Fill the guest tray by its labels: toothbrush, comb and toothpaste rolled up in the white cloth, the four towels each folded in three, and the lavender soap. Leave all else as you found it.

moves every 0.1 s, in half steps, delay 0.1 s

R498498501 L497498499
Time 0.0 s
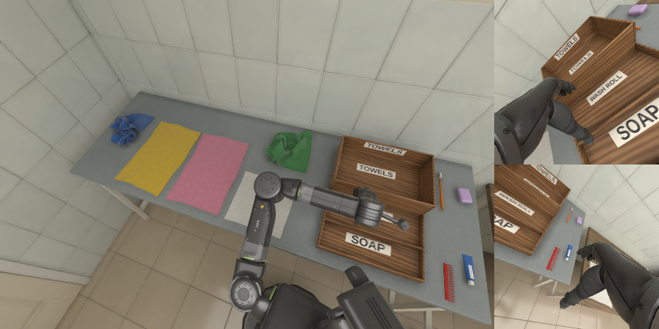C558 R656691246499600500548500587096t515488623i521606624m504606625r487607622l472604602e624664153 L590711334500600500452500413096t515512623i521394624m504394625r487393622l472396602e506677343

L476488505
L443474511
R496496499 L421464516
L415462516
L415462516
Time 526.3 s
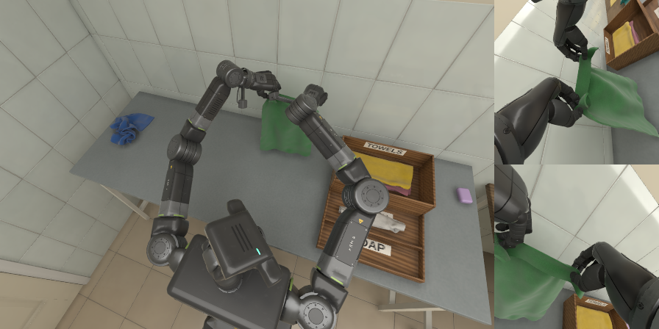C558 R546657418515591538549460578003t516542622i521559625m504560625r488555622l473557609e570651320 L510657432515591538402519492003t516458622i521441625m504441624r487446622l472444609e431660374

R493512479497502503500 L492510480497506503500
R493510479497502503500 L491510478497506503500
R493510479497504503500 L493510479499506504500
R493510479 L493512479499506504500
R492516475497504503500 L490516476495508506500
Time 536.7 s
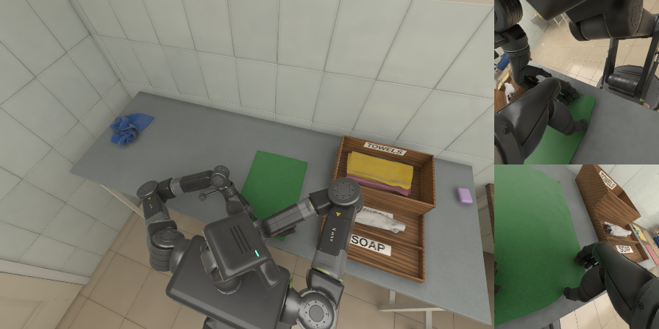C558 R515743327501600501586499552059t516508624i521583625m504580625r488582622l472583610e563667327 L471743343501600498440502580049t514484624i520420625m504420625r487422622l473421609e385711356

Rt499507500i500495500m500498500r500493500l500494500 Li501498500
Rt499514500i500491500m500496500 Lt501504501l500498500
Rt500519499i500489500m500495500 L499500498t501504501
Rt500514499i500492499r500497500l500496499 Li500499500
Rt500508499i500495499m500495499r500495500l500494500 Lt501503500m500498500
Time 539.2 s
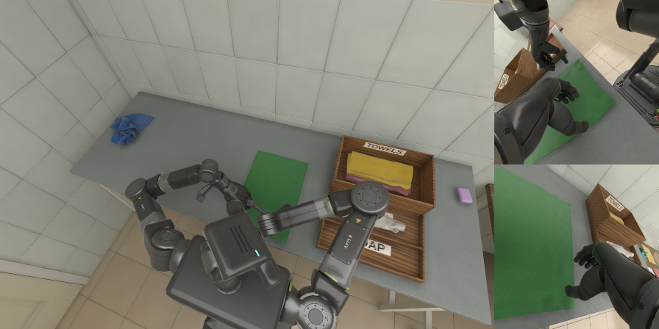C558 R519730333500600499572501570054t515512624i521581625m504581625r488582622l472584609e574655318 L472730351501600499409501541055t515488625i521419625m504418625r487418622l472416609e378703355

R509482510501486502500t500501500l500499500 L504484513500468500500t500494499i500503500m500502500
R509484510500486500500 L504482513501468502500t500499500i499500500m500501500
R509484510500486500500 L504482513501468502500i500499500
R509482510499486503500 L504482513500468500500i500499500
R509482510499484503500 L504482513502468499500
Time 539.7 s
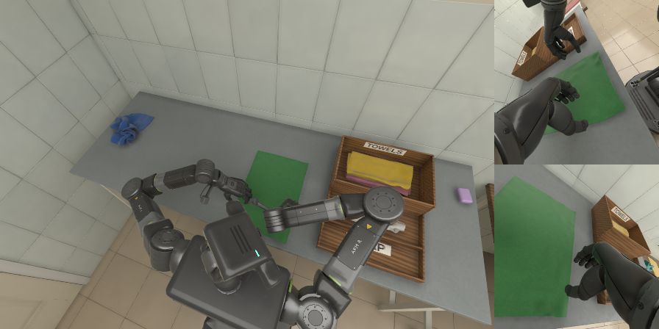C558 R522725337499600498561503579053t515513624i521581625m504581625r488582622l472583609e582652311 L473726355501600499400501509052t515486625i521419625m504420625r487418622l472416609e375700355

R509482510501486502500r500499500 L504482511502468499500r500501500l500501500
R509484510501486502500 L504484511500468500500
R507484510500486500500 L504484511500468500500
R505490509500488500500 L505488511500468500500
R504494507501490502500 L505494509498468501500i500501500
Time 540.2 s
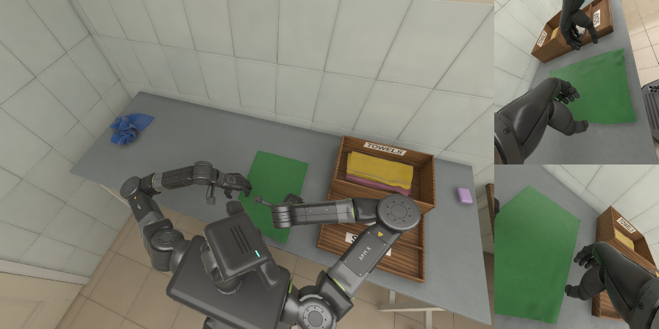C558 R524722340499600497550503586052t515513624i521581625m504581625r488581622l472583609e587651306 L474722359501600500402501479052t515487625i521419625m504420625r487419622l472417609e376699356

R504496507501492502500 L504496507498468501500
R504496507501492502500 L504496507500468500500
R502496508501492502500 L505496509500468500500
R505496509501492502500 L504496507498468501500m500501500
R505496509503492501500t500501500i500499500m500499500 L504494507498468501500
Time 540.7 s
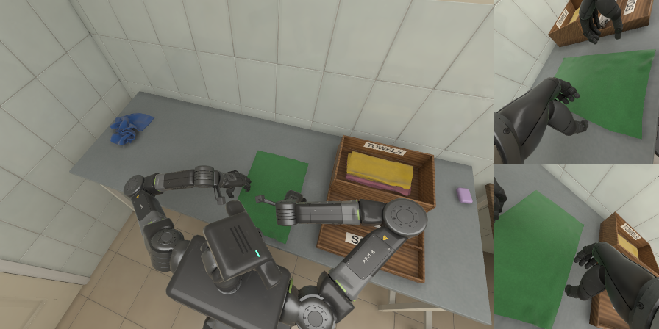C558 R524721342497600497543504590052t515513624i521581625m504581625r488581622l472583609e590652302 L475721361501600498413500451052t515487625i521420625m504420625r487419622l472417609e379699358

R504496507503490501500e505496488 L504496507498468501500
R502496508501490502500e507494487 L504496507498468501500
R503494510501492502500e507500489 L502496508499468503500
R504496507501492502500 L503494510499468503500
R504496507502492499500r500499500l500499500 L505494509500470500500t500499500r500501500
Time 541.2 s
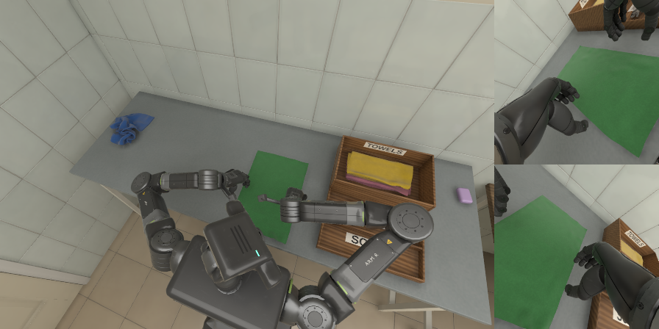C558 R525720345496600497536504593051t515514624i521580625m504580625r488581622l472583609e591652300 L475720364501600497429499430052t515487625i521420625m504420625r487419622l472417609e384700361

R502496508502492499500 L504496507500470500500l500501500
R502494508501492502500 L504496507498468501500
R502494508501490502500 L502496508498468501500
R504496507501492502500 L504496505500472500500
L503496503500484500500
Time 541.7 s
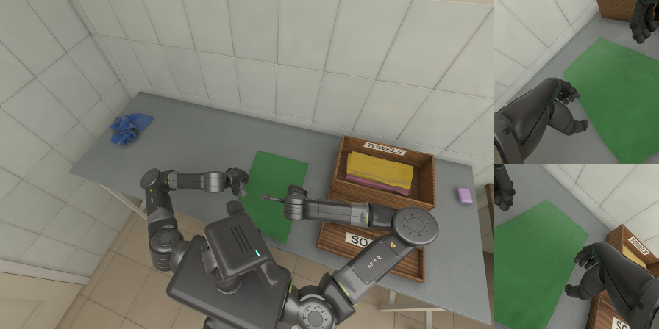C558 R526720348496600498528503596051t515514624i521580625m504580625r488580622l472582609e594653297 L477720366503600496454498411051t515486625i521420625m504420625r487420622l472418609e393701365

hold
hold
hold
R499498498
R499504498502500499500t500499500i500501500m500502500r500502500l500502500 L499504496t500502500i500499500m500498500r500498500l500498500
R499524498 L501526496502500499500
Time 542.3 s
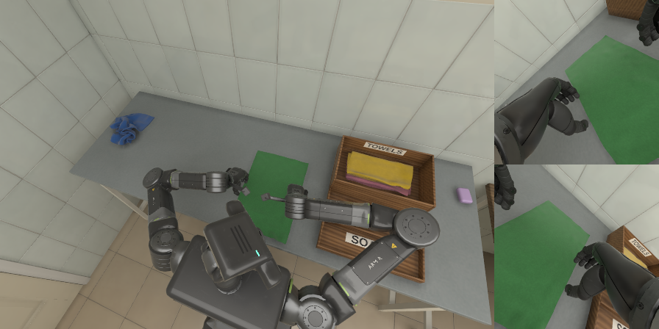C558 R526720348495600498528503596051t515514624i521580625m504580625r488580622l472582609e594653297 L477720367503600496456498410051t515486625i521420625m504420625r487420622l472418609e394701366

R499544496504500499500t500497500i500503500m500503500r500504500l501503500 L501546496504500499500t500504500i500497500m500496500r500496500l500496500e485520486
R499554496504500499500t500497500i500503500 L501552496504500499500i500497500e483522484
R497552497504500499500t500496500i500504500m500503500r500503500l500503500 L501552496504500499500t500503500i500496500m500497500r500497500l500497500e485522484
R497554497504500499500t500497500m500503500r500502500l500501500 L501554496504500499500t500503500m500498500r500498500l500498500
R499548496504500499500l500502500 L501548496504500499500
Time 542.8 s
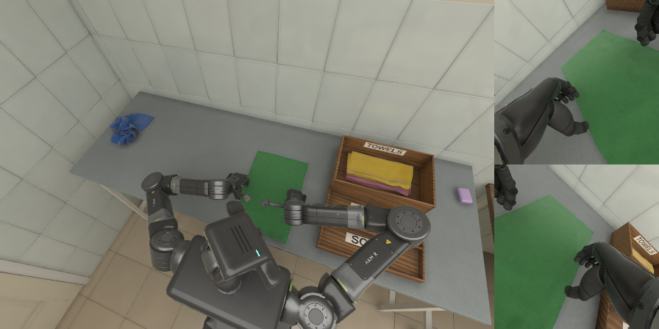C558 R526732348496600501528500596058t515510624i521584625m504584625r488584622l473586609e594662302 L477732366504600499456500410059t515490625i521416625m504416625r487416622l472413609e390707361

R499534496r500501500 L501532496m500499500
R499520498 L499520496
R499514498e497504505 L499514498
R501514497 L499514498
R501514497 L500514500
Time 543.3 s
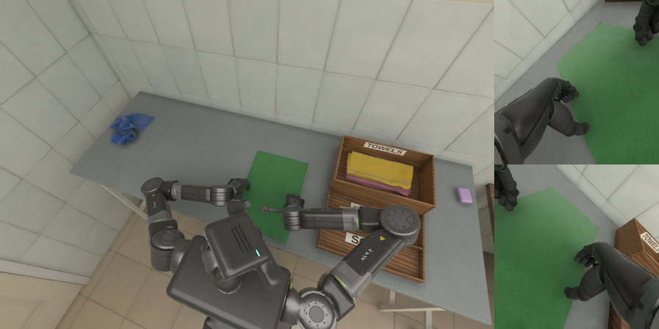C558 R526740347497600502528499596061t515509624i521585625m504585625r487586622l473588609e593666303 L477740366504600500456502410062t515492625i521415625m504415625r487415622l472412609e389711359

R499514498 L500514500
R499514498 L499512498
R500512500 L499512498
hold
R501504497
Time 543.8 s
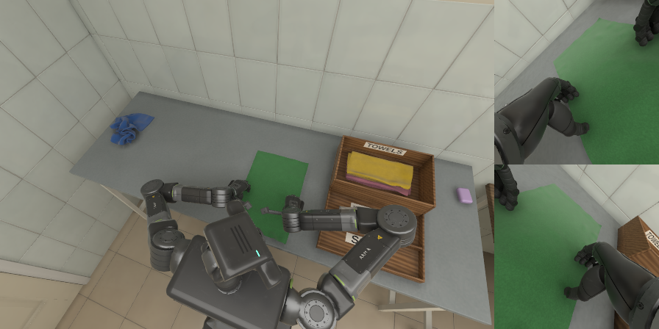C558 R525743347497600502528499596062t515508624i521585625m504585625r487586622l473588609e593669304 L477743366504600500456502410062t515492625i521415625m504415625r487415622l472412609e388712358

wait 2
Rt500501500i500499500r500497500l500497500 Lr500502500l500502500
Rt500508500i500496500m500498500r500494500l500494500 L499504498t500493500i500504500m500502500r500506500l500506500
Rt501514499i500492500m500496500 Lt501487499i500507500m500504500
Rt501519498i500490500m500495500r500496500l500497500 Lt501481498i500510499m500505499
Rt501517498i500490499m500494500r500496500l500496500 Lt501482498i500510499m500506500r500503500l500503500
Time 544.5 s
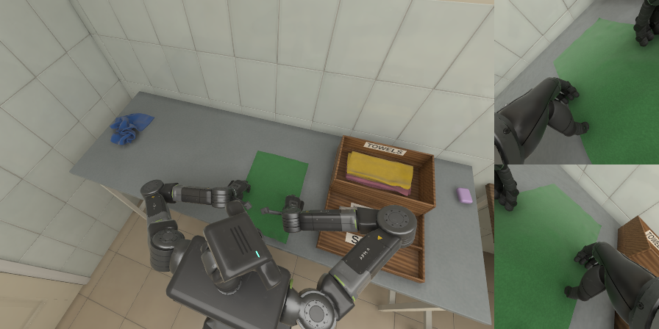C558 R526743347497600502528499596051t515516624i521580625m504583625r488580622l473582609e593669304 L477743366504600500456502410052t515485624i521419625m504417625r487420622l472418609e388712358

Rt501514498i500491499m500493500r500494500l500494500 Lt501486498i500510499m500508500r500506500l500506500
Rt500508499i500492499m500493500r500492500l500492500 Lt500491498i500508499m500508500r500507500l500508500
Rt500502500i500496500m500494500r500493500l500493500 Lt500498500i500505500r500508500l500508500
Rt499498501l500496500 Lt499501500i500502500r500504500l500504500
Rt499493502i500502501m500500501r500501500l500501500 Lt499506502i500498501m500500501r500500499l500499500
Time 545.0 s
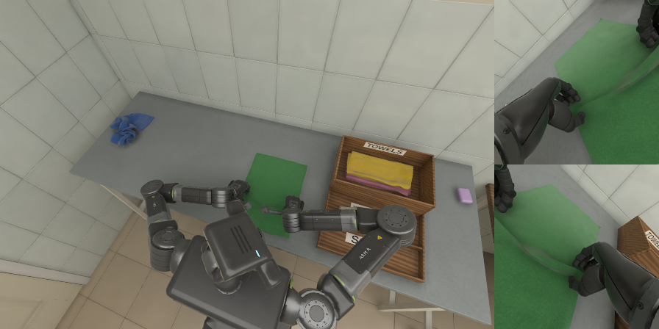C558 R526744348497600503528498596025t516531622i521570624m504574624r488572622l473574609e593669304 L477744366504600500456502410026t516469622i521430624m504426624r487427622l472426609e388712358

Rt499489502i500505501m500502501r500504500l500505500 Lt499510502i500495501m500499501r500496500l500495500
Rt499488502i500506501r500505500l500505500 Lt499511502i500495501m500498501r500495500l500495500
Rt500489501 Lt499510501i500495500
Rt500491501i500504500m499502501 Lt500509501i500496500m500498501
Rt500492500 Lt500507501
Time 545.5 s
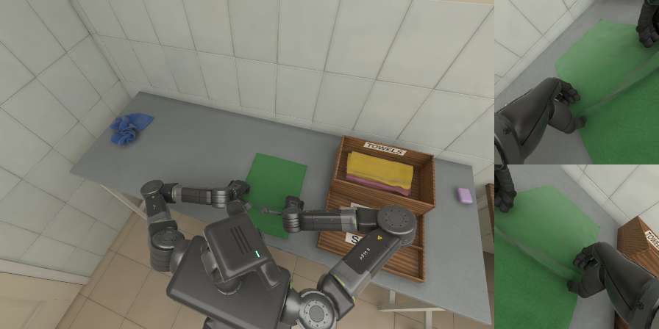C558 R526743347497600503528498596037t515522624i521574626m504574625r488575622l472577609e593669304 L477743366504600500456502410038t515478624i521426625m504426625r487425622l472423609e388712358

Ri500503500m499502501 Lt500506501m500498501
Rt500503500i500498500m500500501r500495500l500495500 Lt500498500i500501500m500500501r500504500l500504500
Rt501512499i500494500m500498500r500494500l500494500 Lt501489499i500504500m500502500r500505500l500505500
Rt501519497i500491499m500496499 Lt501482497i500508499m500503499r500505500
Rt501519496i500491498 Lt501481496i500509499m500505499
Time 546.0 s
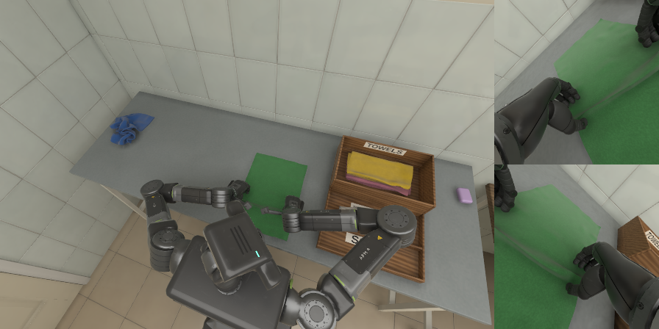C558 R526743347497600503528498596036t515522624i521573625m504574625r488571622l472573609e593669304 L477743366504600500456502410037t515478624i521426625m504426625r487428622l472426609e388712358

Rt501514497i500492498m500495499r500497500l500498500 Lt501486496i500508498m500505499r500503500l500503500
Rt500504499i500496499r500497500l500497500 Lt500494498i500505499m500504500r500504500l500504500
Rt500500501i500497500r500496500l500496500 L499502498t500498500m500503500r500504500l500505500
Rm500498501r500497500l500496500 Lt499501501r500503500
Lt500499500i499502500m500502500r500502500
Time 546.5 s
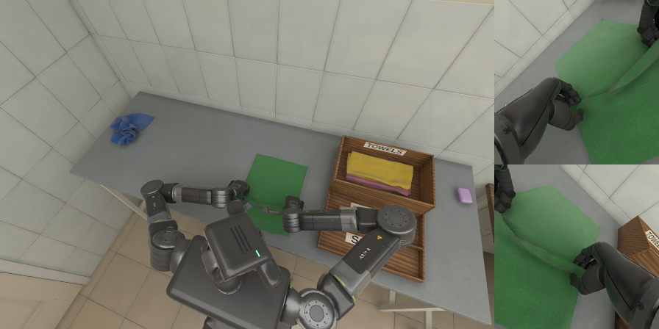C558 R526744348497600503528498596014t516537621i521565624m504568624r488566622l472568609e593669304 L477744366504600500456502410015t516463621i521434624m504432624r487433622l472432609e388712358

Rt500503500i500496500m500497501r500498500l500498500 Lt500495499i499504500m500503500r500502500l500502500
Rt500505499i500495499m500497500r500498500l500498500 Lt500494499i500505500r500502500
Rt500507498i500494499m500497500r500497500l500497500 Lm500503500r500502500
Rt500506498i500495499m500497500r500497500l500497500 Lt500494498i500505499m500503500r500503500l500502500
Rt500506498i500495499m500497500 Lm500503500l500503500
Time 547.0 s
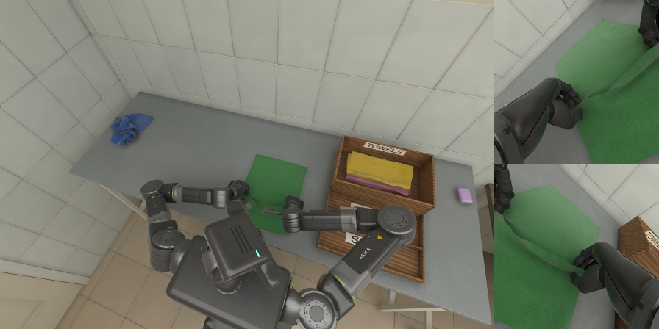C558 R526744348497600503528498596007t516541621i521561624m504564624r488562622l472564609e593669304 L477744366504600500456502410009t516460621i521437624m504436623r488436622l472434609e388712358

Rm500497500r500498500l500498500 Lt500494498i499505499m500503500r500502500
Rt500506498i499495499
Rt500507498m500497500r500498500l500498500 Lr500501500l500501500
Ri500494499 Lt501493498i500505499m500502500r500502500l500501500
hold
Rt500508497i500494498m500497499r500499500l501499500 Lm500503500l500501500
Ri500493498m500496499r500499500l501498500 Lt501492498i500506499r500501500l500501500
Lr500501500
Rr500499500l500499500 Lm500503499r500502500l500502500
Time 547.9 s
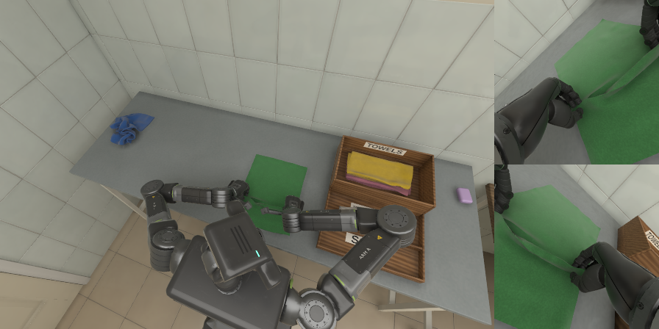C558 R526744348497600503528498596005t516541622i521560625m504561624r488558622l473559609e593669304 L477743366504600500456502410006t516460622i521439625m504438624r488440622l472438609e388712358

Rt500509497 Lt501491497i500507498m500504499r500502500
Lr500502500l501502500
Ri499493498
Rr500499500
Rl500499500 Lt500490496m500504499
hold
Li499507498
R501500497 Lt500495498i499505498m500502499r500499500l499499500
R501498497 Lt499503501i500501500m500500501r500496500l499496500
R502494499 Lt499512502i500495501m500494501r500491500l500493500
R502492499 Lt499510502i500497501m500497501r500494500
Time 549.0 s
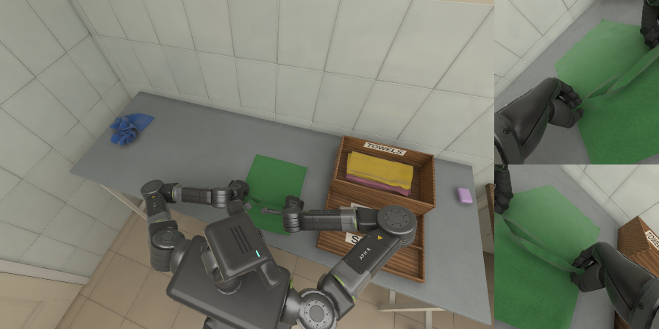C558 R526743348497600502528499596004t516541622i521560625m504560624r488556622l472558609e593669304 L477743366504600500456502410010t516463623i521438625m504439625r488439622l472437609e388712358

R499490498t500510497 Lt499516502i500491501m500490501r500491500l501491500
R499490498 Lt499510501i500495500m500495501r500499500l500497500
R500490500m500497499 Lt500514501i500490500m500489501r500494500l500494500
R500490500i500492497m500496499r500499500l500499500 Lt500508500i500495500m500495501r500499500l500499500
R500490500t501510496i500491497 Lt500513500i500490500m500489501r500494500l500494500
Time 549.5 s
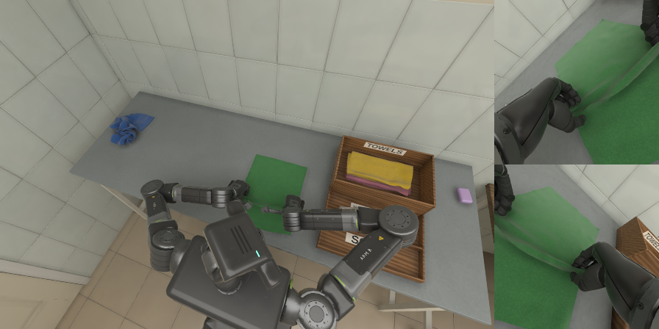C558 R526741347497600502528499596004t516541622i521560625m504560624r488556622l472558609e593668303 L477743366504600500456502410032t515477624i521430625m504430625r487431622l473429609e388712358

R500490500 Lt500509500i500494500r500497500l500497500
R500492500 Lt500514499i500489499m500487500r500492500l500491500
R499492498r500499500 Lt501510500r500495500l500495500
R499490498 Lt501513499i500493500m500487499r500491500l500492500
R500490500 Lt501511499m500488499r500492500l500493500
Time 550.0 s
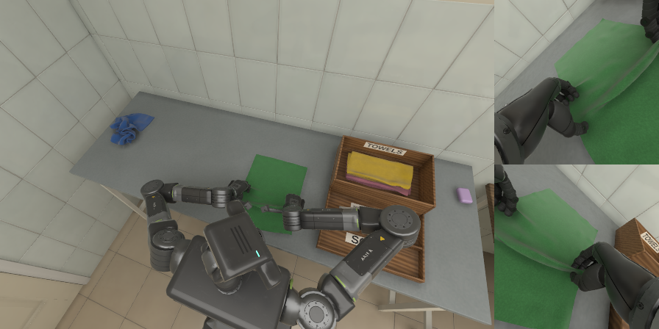C558 R526739347497600502528499596003t516541622i521560625m504559624r488555622l472557609e593666303 L477743366504600500456502410060t515492624i521417625m504416625r487422622l473420610e388712358

R500490500 Lt500510499m500489500r500493500l500495500
R500490500 Lt500508499i500498500m500492500r500495500l500495500
R499490498 Lt500505501i500501501r500498500
R499490498 Lt500492502i500505501m500502501r500503500l500503500
R499490498e499488498 Lt500482501i500508500m500506501
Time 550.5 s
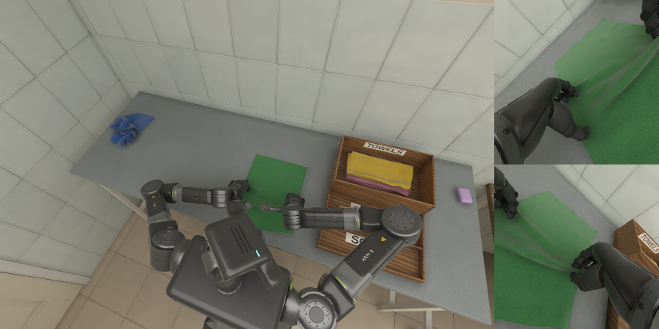C558 R526737347497600502528499596003t516541622i521560625m504559624r488555622l472557609e594665302 L477744366504600500456502410072t516499624i521415625m504407624r487415622l472412610e388712358

R500492500 Lt500479500i500510499m500508501
Lt501482499r500502500l500501499
Lt500490499i500507499m500507500r500506500l500505499
R501498497 Lt500496499i500505500m500507500r500509500l500508500
Lt499500500m500506500r500509500l500508500
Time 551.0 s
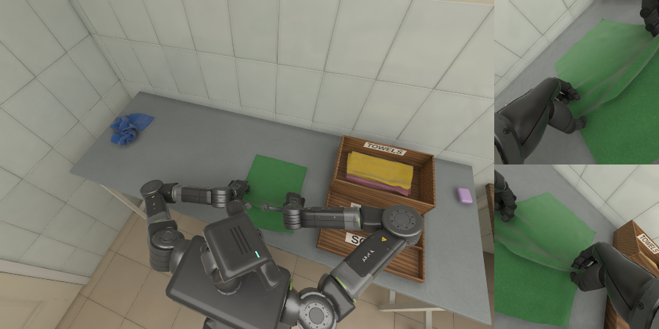C558 R526736347497600502528499596003t516541622i521560625m504559624r488555622l472557609e593663302 L477743366504600500456502410040t516477624i521427625m504418625r487423622l473422609e388712358

Li500503500m500505500r500507500l500506500
Lt500502500i500501500m500503500
Lt500505500i500496500m500499500r500497500l500497501
Lt500510501i500490501m500495501r500490500l500492501
Lt500512501i500487501m500494501r500488500l500490500
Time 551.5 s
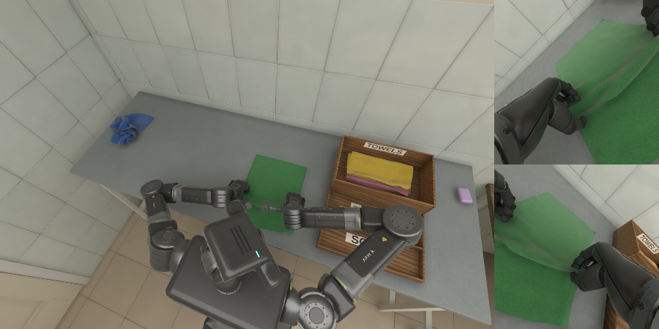C558 R526736347497600502528499596003t516541622i521560625m504559624r488555622l472557609e594663302 L477743366504600500456502410040t515479623i521428625m504422625r487427622l473425610e388712358

Lt500511501i500488501m500494501r500490499l500492499
Lt500510500i500491499m499495500l500493499
Lt500508500i500494499
Lr500499500l500498500
Lt500499500i500502500m500502500r500501500l500502500
